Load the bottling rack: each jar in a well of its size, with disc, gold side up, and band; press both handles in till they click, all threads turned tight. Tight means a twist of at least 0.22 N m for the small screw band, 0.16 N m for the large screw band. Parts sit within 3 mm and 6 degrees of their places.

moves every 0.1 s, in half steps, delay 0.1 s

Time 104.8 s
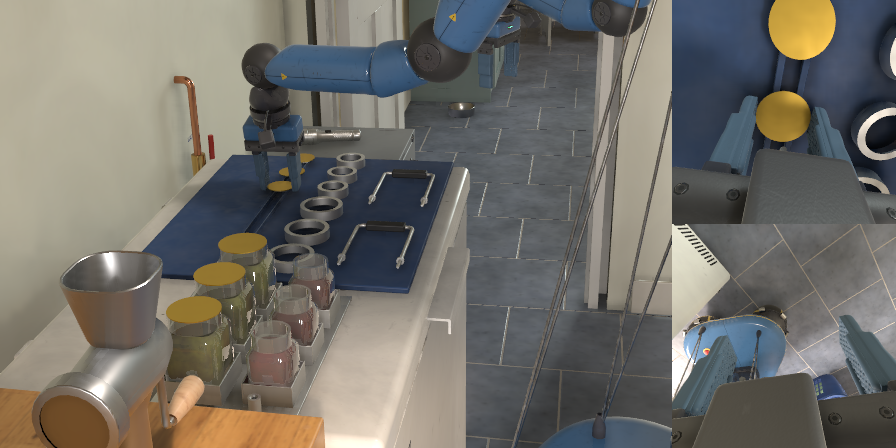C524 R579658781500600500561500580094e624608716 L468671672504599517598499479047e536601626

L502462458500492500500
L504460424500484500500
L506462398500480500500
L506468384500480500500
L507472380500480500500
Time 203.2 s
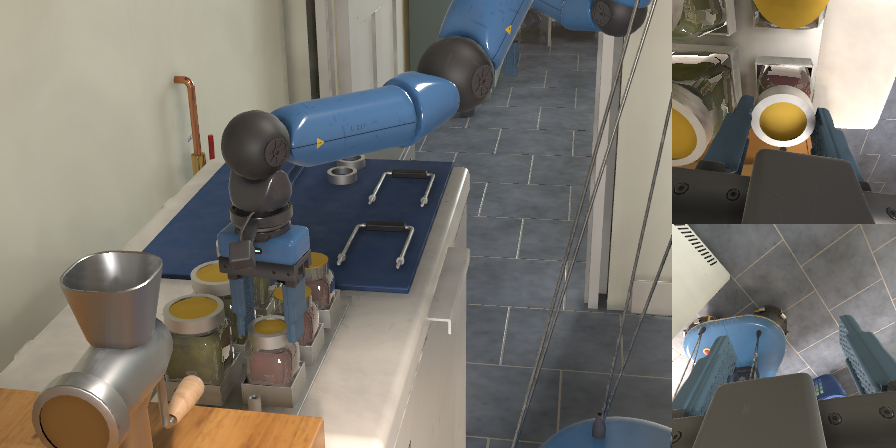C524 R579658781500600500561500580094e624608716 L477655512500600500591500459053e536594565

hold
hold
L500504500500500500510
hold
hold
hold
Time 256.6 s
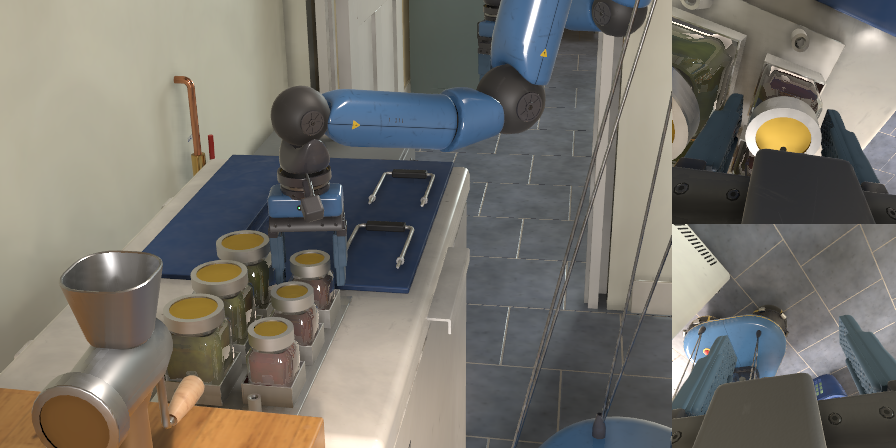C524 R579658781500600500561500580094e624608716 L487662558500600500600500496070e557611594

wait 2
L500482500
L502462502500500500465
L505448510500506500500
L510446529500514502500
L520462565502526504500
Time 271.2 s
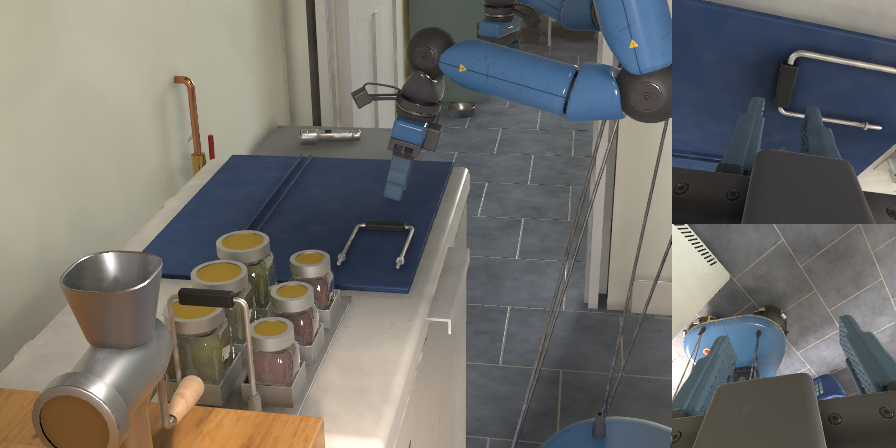C524 R579658781500600500561500580094e624608716 L517657626474596505479500402036e606609592

hold
L496516498
L492534500
L490544501
L488546499
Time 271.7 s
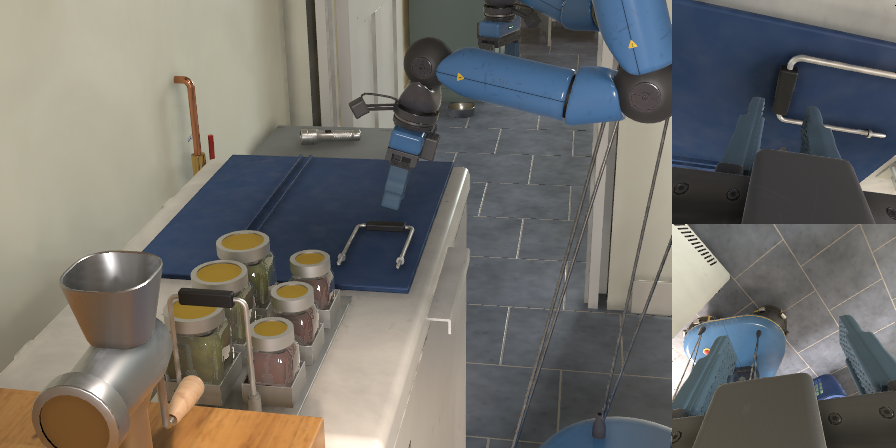C524 R579658781500600500561500580094e624608716 L516662626475597506479500402036e605609593

L490542499
L492532502
L494520502
L498510500
L500504500
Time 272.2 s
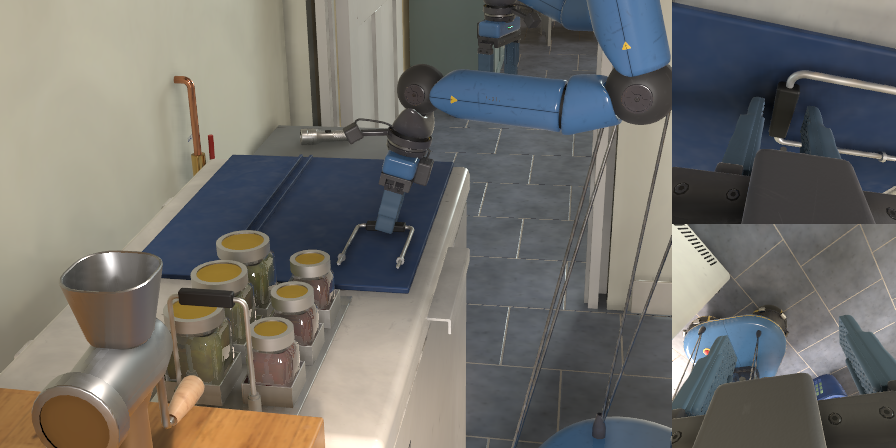C524 R579658781500600500561500580094e624608716 L514672626475597506479500402036e603610594

hold
L500500500
L500500500500500500472
hold
L500500500
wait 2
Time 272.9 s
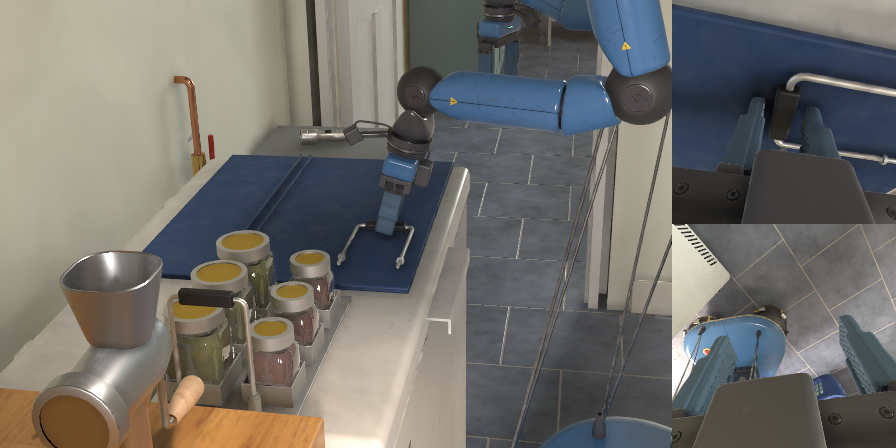C524 R579658781500600500561500580094e624608716 L514672626475597505479500402028e603610594

L500500500
hold
hold
L500484500500500500491
L498466498498496502500
L487454483489478511500
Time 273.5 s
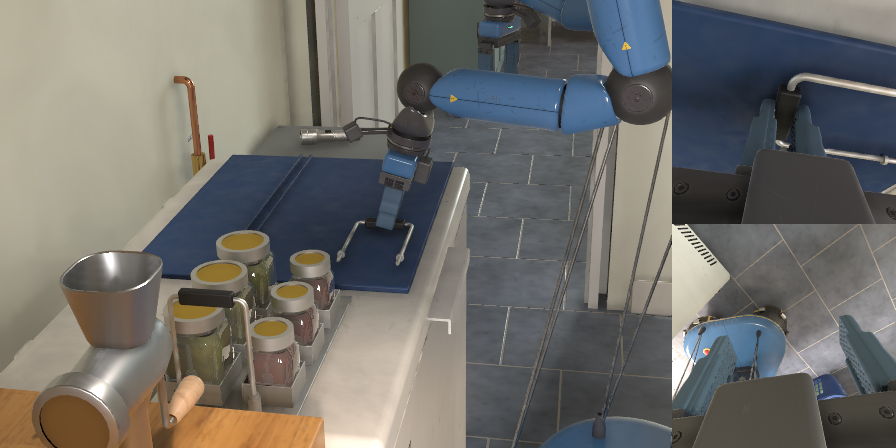C524 R579658781500600500561500580094e624608716 L513670626474596505480500402018e603610594

L474450468481456521500
L465454454476438531500
L457458444474424539500
L455460441476420543500
L455460443479420547500
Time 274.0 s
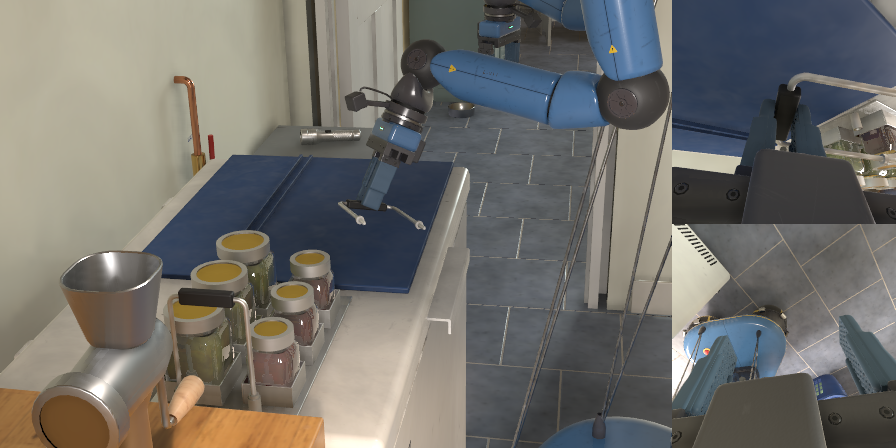C524 R579658781500600500561500580094e624608716 L505657615457585468535483408018e599610591

L459460444485420551500
L463460444489422553500
L463462446491424558500
L465462448493428562500
L465460448492432566500
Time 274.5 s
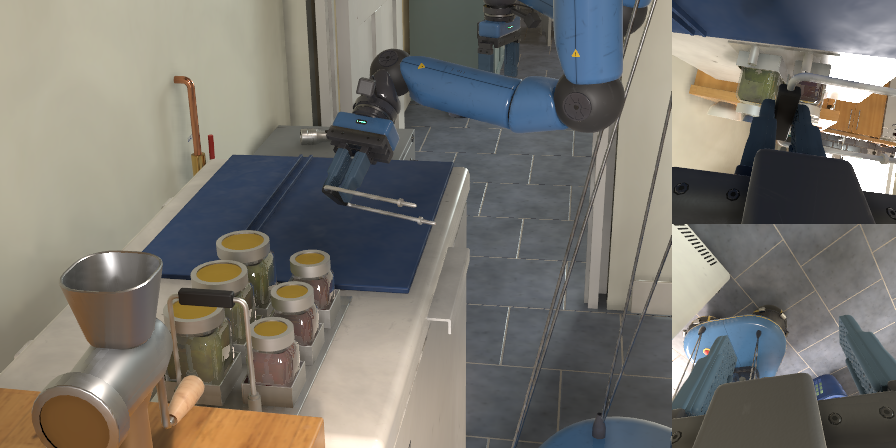C524 R579658781500600500561500580094e624608716 L494647599461557427591511459018e586613598

L465462450492436568500
L467462450492440572500
L467462450492444576500
L467464452488450579500
L468464454482454579500
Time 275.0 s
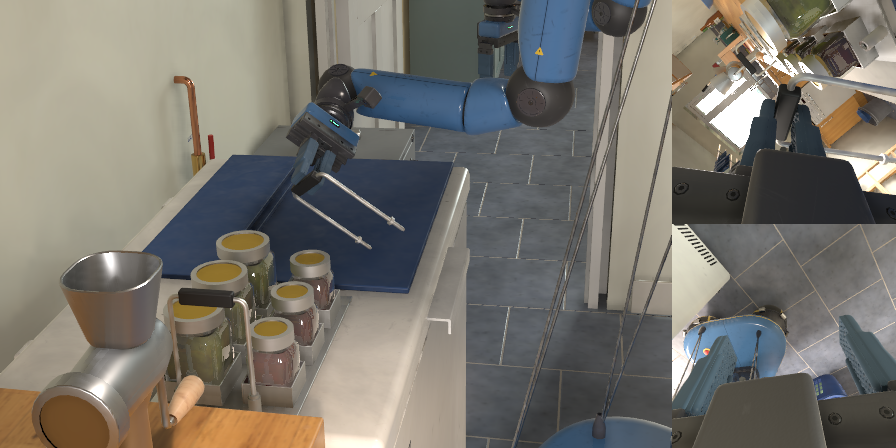C524 R579658781500600500561500580094e624608716 L484636585481529406571570507018e570613607

L470466456477460581500
L474470459476464579500
L480480469478472563500
L487488481483482545500
L496494492491492524500
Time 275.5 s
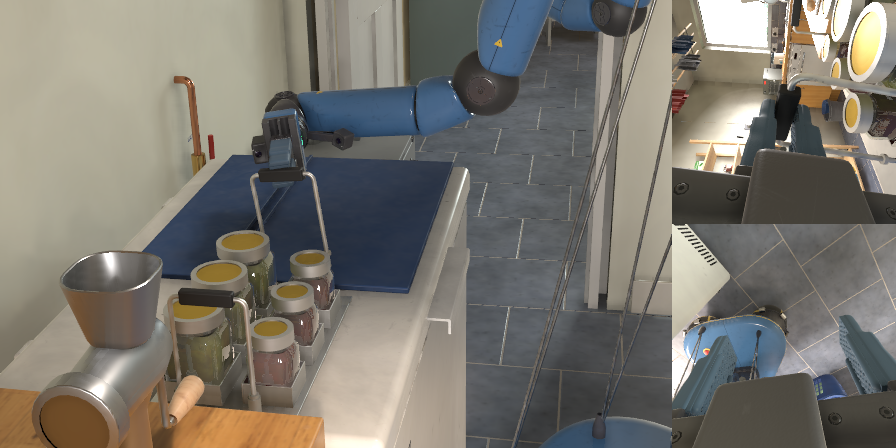C524 R578658781500600500561500580094e624608716 L477629575503502400507600503018e552610612

L500496496
hold
L502498500500500500500
L500502502
L500508502
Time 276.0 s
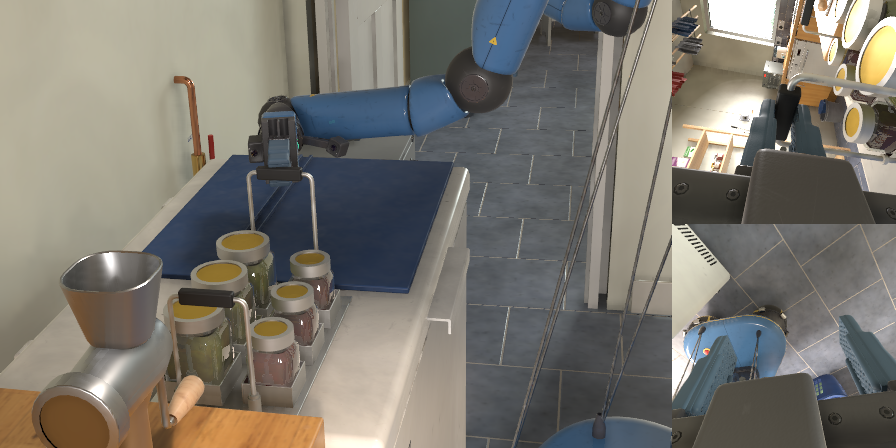C524 R579658781500600500561500580094e624608716 L477628574505500400500600500018e549609612

L500514502500498500500
L502518502
L502520502
L502522500
L500520498
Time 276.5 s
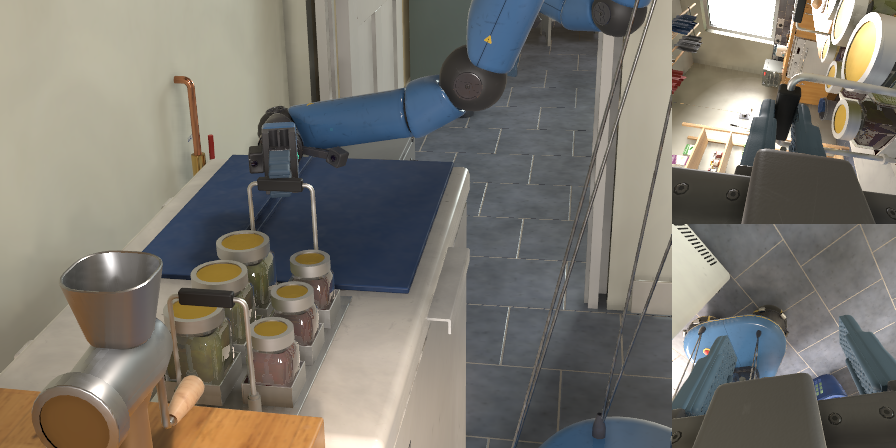C524 R579658781500600500561500580094e624608716 L477633575506500400500600500018e547608612

L500518500
L500516500
hold
hold
hold
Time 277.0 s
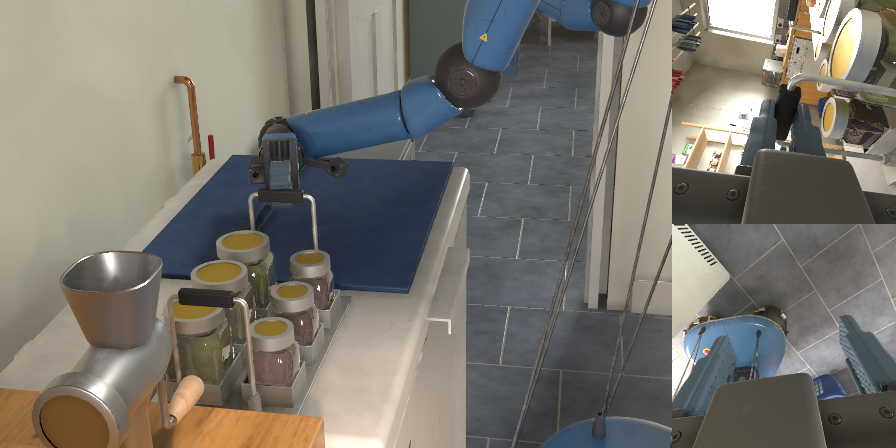C524 R579658781500600500561500580094e624608716 L477636575506500400500600500018e545607613

L500510498
L500516500
L500520498
L502524498
hold
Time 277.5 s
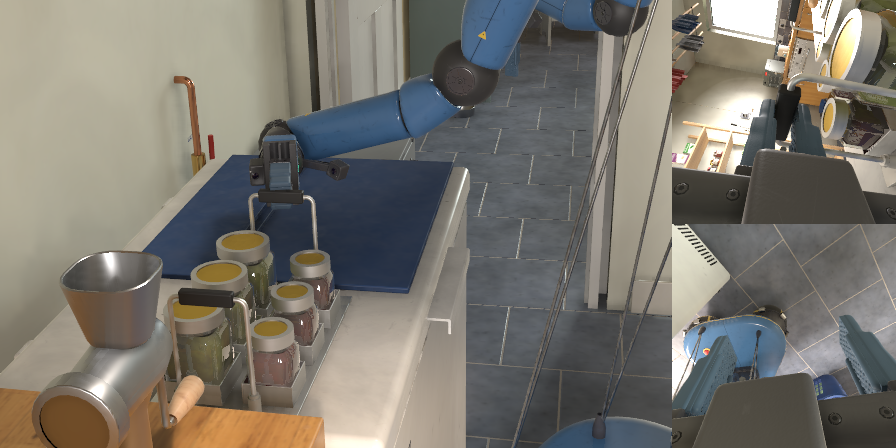C524 R579658781500600500561500580094e624608716 L477637575506498400500600498018e544607613

hold
L502518498
L502510498
L502504500
L500498500
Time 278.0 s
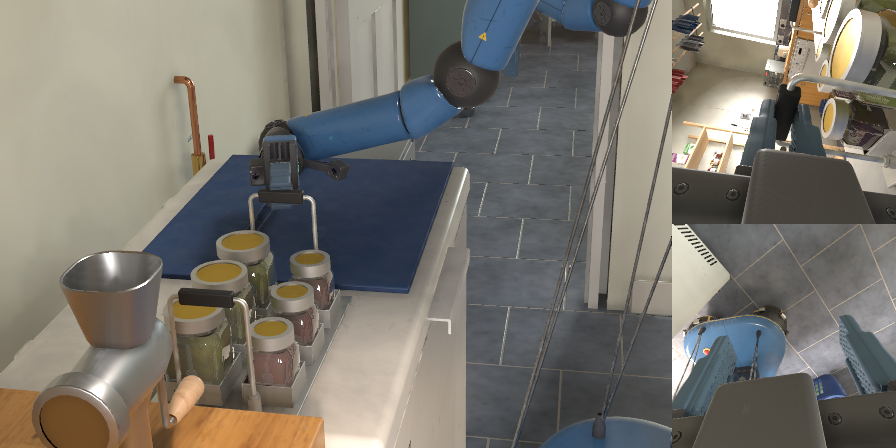C524 R579658781500600500561500580094e624608716 L477637574506498400500600498018e544607613

L500496500
hold
hold
L500496500500500500515
hold
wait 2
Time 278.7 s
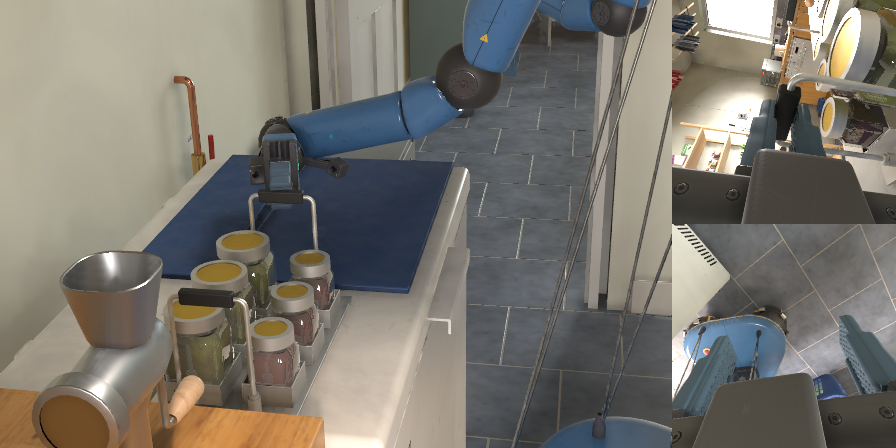C524 R579658781500600500561500580094e624608716 L477637574506500400500600500018e545607613

L502498500
hold
L500502508
L499502520
L498500534500500500540
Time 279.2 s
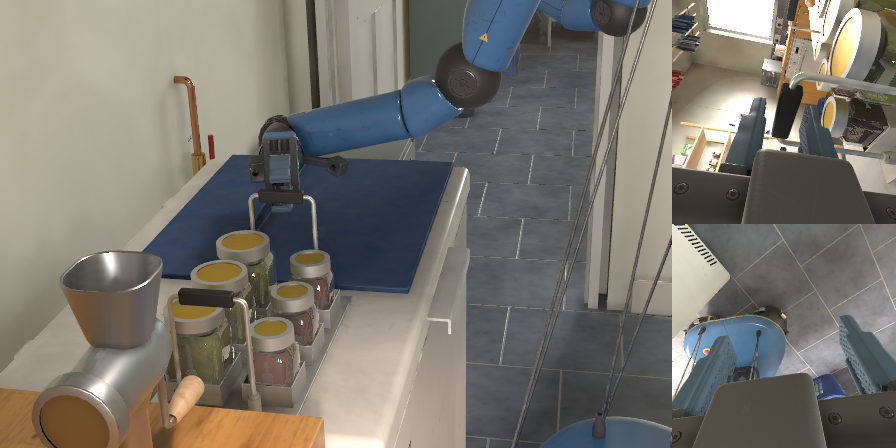C524 R579658781500600500561500580094e624608716 L477636576506500400500600500033e545607613

L497498548500502500540
L495488558500510500540
L490476564500522500540
L490468564500528500540
L490464564500530500540
